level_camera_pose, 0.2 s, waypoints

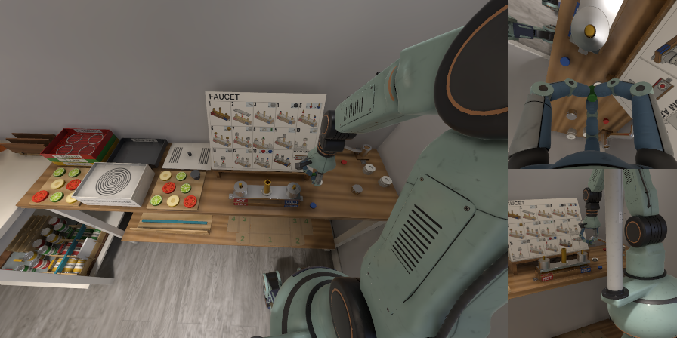R 222 563 352, 0 100 0, 12 0 99, 9, tips 0 -13 131, 11 6 132, -11 6 132. Base. Camera 689, 0 82 57, 100 0 0
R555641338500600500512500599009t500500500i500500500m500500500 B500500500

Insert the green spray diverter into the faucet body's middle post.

R543638336500600499512501599000t500501500i496498497m504498497
